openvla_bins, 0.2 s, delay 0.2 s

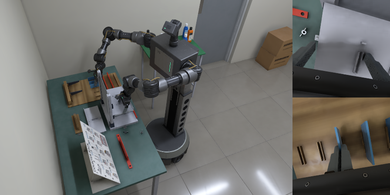R -481 -125 2230, -34 74 57, -37 -67 64, 3. L -195 71 1884, -32 69 65, -37 -72 58, 110. Base. Camera 2428, 3 -70 -72

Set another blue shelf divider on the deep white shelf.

148 121 101 128 127 127 1 138 130 105 125 129 127 255 128 128 128
